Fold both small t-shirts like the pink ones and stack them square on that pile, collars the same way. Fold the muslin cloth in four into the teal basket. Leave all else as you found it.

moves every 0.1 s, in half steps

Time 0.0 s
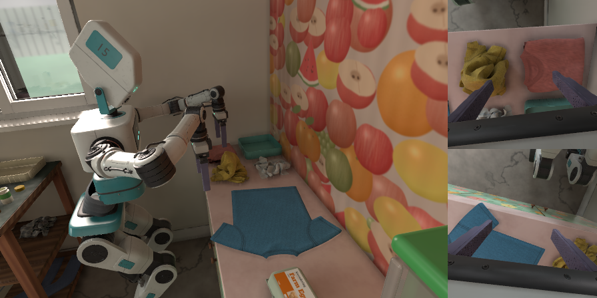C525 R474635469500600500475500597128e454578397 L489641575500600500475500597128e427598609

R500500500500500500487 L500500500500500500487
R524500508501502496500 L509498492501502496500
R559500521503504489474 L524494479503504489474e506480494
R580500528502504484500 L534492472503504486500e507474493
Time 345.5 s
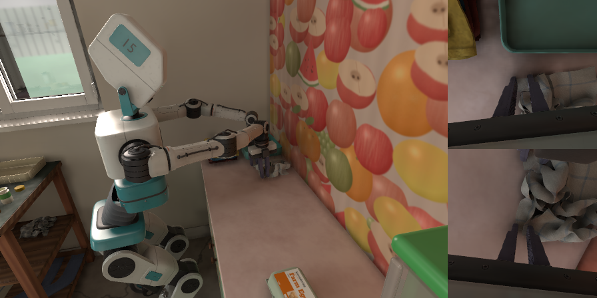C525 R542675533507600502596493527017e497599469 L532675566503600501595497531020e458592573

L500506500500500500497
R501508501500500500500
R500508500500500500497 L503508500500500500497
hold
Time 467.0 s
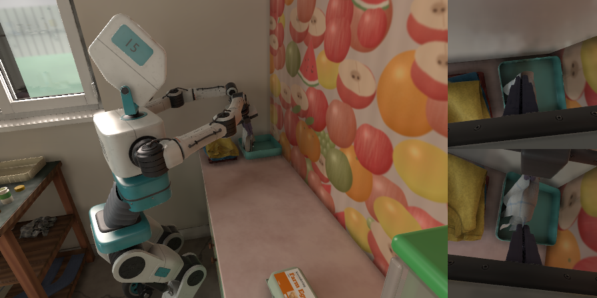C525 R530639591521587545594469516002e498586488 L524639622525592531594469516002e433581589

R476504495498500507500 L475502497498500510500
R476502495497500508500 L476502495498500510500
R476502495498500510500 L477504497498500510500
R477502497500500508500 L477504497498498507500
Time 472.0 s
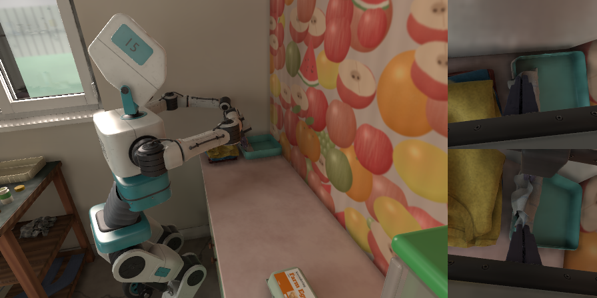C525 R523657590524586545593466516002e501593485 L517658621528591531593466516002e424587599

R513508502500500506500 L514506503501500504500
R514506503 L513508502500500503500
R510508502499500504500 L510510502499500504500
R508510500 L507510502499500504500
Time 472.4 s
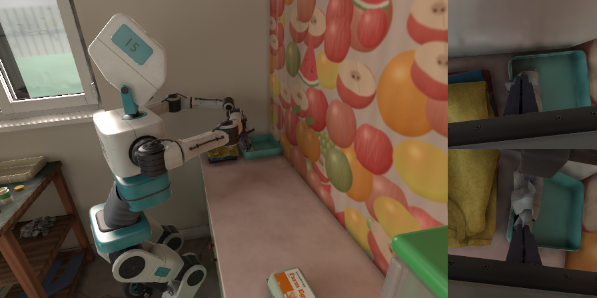C525 R525659590520587545594470517002e500595486 L520659622525592530594470517002e429589595

R508512500500500503500 L508510500501500504500
R506510503500500506500 L508510503501500504500
R506510503 L508512503500500506500
R507510502499500504500 L507510502
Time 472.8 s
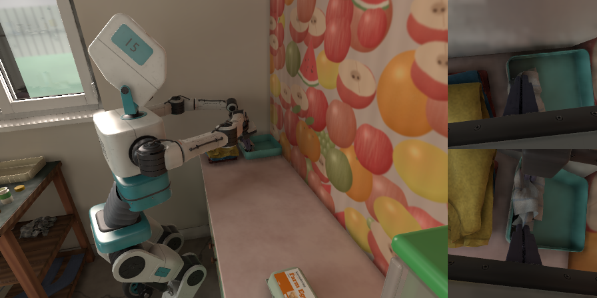C525 R527662591517588545595473517002e499597487 L522662622521593530595473516002e434591590

L504506501
L501502501500500500500
R501500499 L500500500
hold
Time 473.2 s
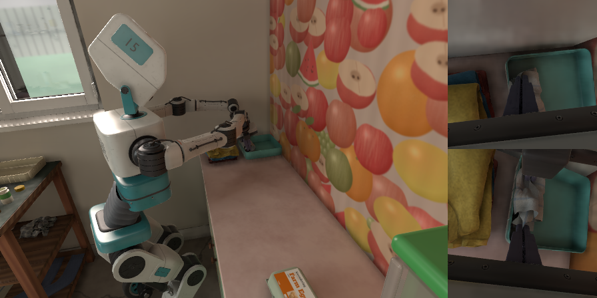C525 R527662591516588544595474517002e498597488 L522662622521593530595474516002e435592589

hold
hold
R500480500 L499480501500500503500
R499462501500500503500 L499462501
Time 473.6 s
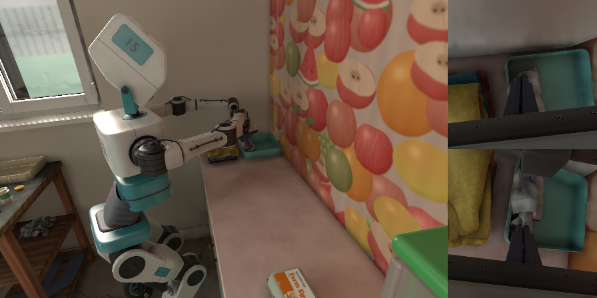C525 R528659591516588544595474517002e498597488 L522659622520593530595475516002e435591588

R497454500 L497454500499498504500
R499456501500500503500 L497458500
R500456500499502504500 L499458501501500504500
R497456500 L499456501501500504500
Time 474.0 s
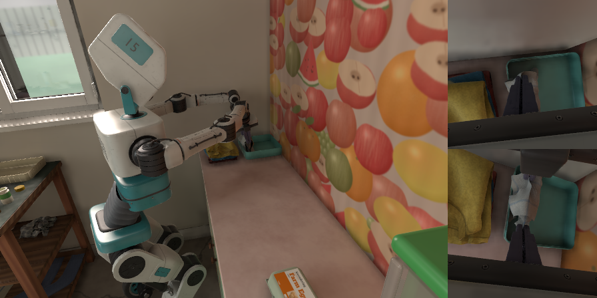C525 R527650591514589544596477516002e497592489 L522650622517594529596477517002e437587586

R494456500500500503500 L496456499
R496456499500500503500 L493454498500500503500
R493456498499500504500 L492456500499500504500
R493454498 L493456498499500504500
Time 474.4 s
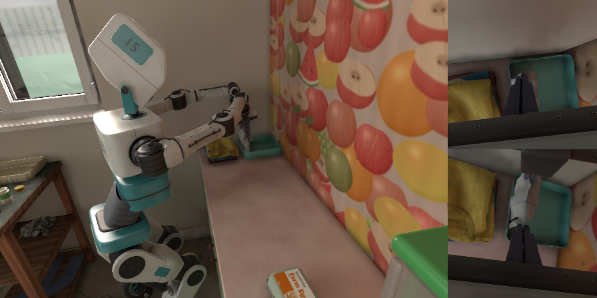C525 R526640591512589543596479516002e496587490 L520640622515595529596480517002e438583584

R493454498500500503500 L493456498
R490456498500500503500 L492456500501500504500
R487462498499500504500 L487460498500500506500
R487464498500500506500 L486464497500500506500
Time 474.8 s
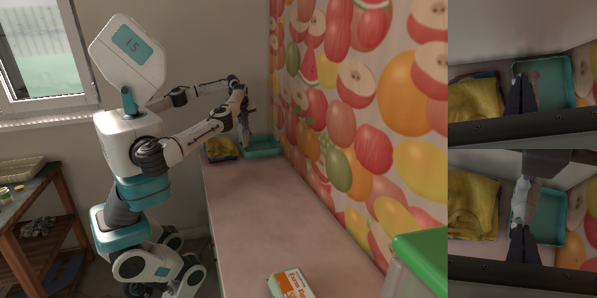C525 R524630590509590543597482517002e495582491 L518630621512595529597483517002e439578581

R486466497500500506500 L484466498500498506500
R485466495498500507500 L483468497498500507500
R483466497498500507500 L483468497498500507500
R483470497499500504500 L484470498500500506500
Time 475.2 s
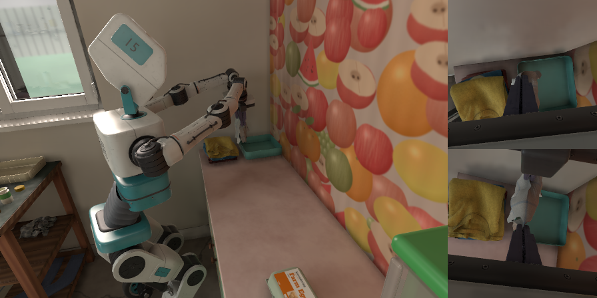C525 R520623590505590542598487517002e493578491 L515623621508596528598487517002e441575577

R490482498500500503500 L490482498
hold
hold
L500500500
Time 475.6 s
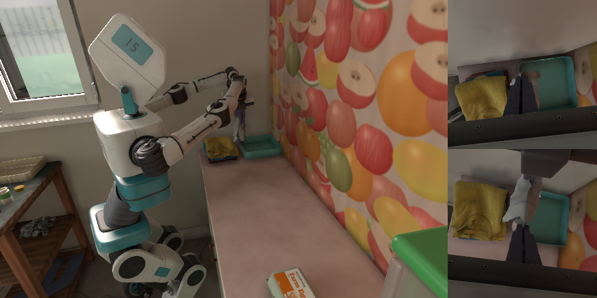C525 R519622589504591542598488517002e493577492 L514622621507596528598488517002e440574577

hold
hold
hold
hold
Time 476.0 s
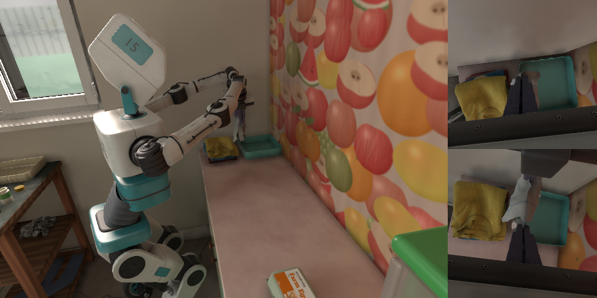C525 R519622589504591542598488517002e493577492 L514621621507596528598488517002e440573577

hold
hold
hold
hold
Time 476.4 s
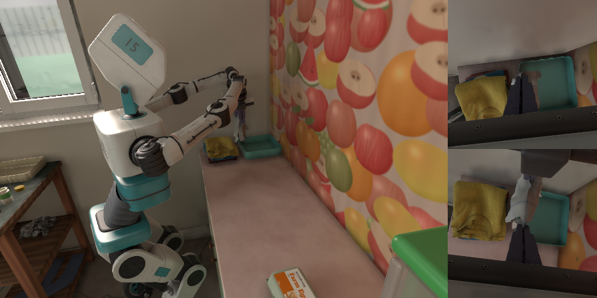C525 R519622589504591542598488517002e493577492 L514621621507596528598488517002e440573577

hold
hold
hold
hold
